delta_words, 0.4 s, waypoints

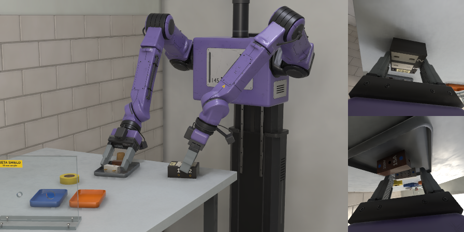R -192 467 1799, -32 71 -62, 89 0 -46, 66. L 40 460 1766, -41 91 7, -18 0 -98, 70. Camera 494, 0 17 99, 100 0 0

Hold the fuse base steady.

R right 8 up 26 away 30 ccw 6 L down 4 tipaway 0 close 10
